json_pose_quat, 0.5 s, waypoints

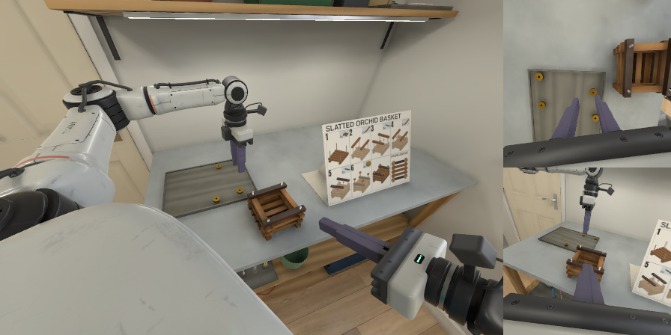R 395 75 181, 19 89 -42, 98 -21 0, 0. L 447 416 131, 0 0 -100, -30 -95 0, 36. Base. Head 43 40. Camera 132 58 520, 56 52 -64, 68 -73 0
{"right": {"position": [0.395, 0.075, 0.181], "rotation": [0.336, -0.656, -0.530, -0.419], "gripper": 0.000}, "left": {"position": [0.447, 0.416, 0.131], "rotation": [0.001, 0.988, -0.152, -0.001], "gripper": 0.036}, "base": [0.000, 0.000, 0.000], "head": [0.751, 0.699]}

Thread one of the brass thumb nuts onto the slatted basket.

{"left": {"position": [0.463, 0.547, 0.118], "rotation": [-0.001, 0.993, -0.119, -0.002]}}
